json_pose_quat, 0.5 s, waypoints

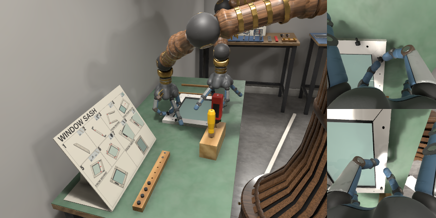R 460 -68 50, 0 0 -100, -64 77 0, 24, tips 0 -22 179, 146 0 158, 0 22 179, -146 0 157. L 723 35 27, 0 0 -100, 77 64 0, 15, tips 0 18 163, 146 0 158, 0 -17 163, -142 0 161. Base. Camera 442 1147 653, 23 -86 -46, -97 -23 -6
{"right": {"position": [0.460, -0.068, 0.050], "rotation": [0.001, 0.342, -0.940, -0.001], "gripper": 0.024, "thumb": [0.000, -0.022, 0.179], "index": [0.146, 0.000, 0.158], "middle": [0.000, 0.022, 0.179], "ring": [-0.146, 0.000, 0.157]}, "left": {"position": [0.723, 0.035, 0.027], "rotation": [0.001, 0.424, 0.906, -0.002], "gripper": 0.015, "thumb": [0.000, 0.018, 0.163], "index": [0.146, 0.000, 0.158], "middle": [0.000, -0.017, 0.163], "ring": [-0.142, 0.000, 0.161]}, "base": [0.000, 0.000, 0.000]}

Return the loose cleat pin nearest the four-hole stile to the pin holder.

{"right": {"position": [0.460, -0.069, 0.050], "rotation": [-0.001, 0.342, -0.940, -0.001], "index": [0.145, 0.000, 0.157], "ring": [-0.147, 0.000, 0.156]}, "left": {"position": [0.722, 0.035, 0.023], "rotation": [0.001, 0.422, 0.907, 0.003], "gripper": 0.012, "thumb": [0.000, 0.015, 0.163], "index": [0.145, 0.000, 0.158], "middle": [0.000, -0.014, 0.163], "ring": [-0.146, 0.000, 0.158]}, "base": [0.000, 0.000, -0.001]}
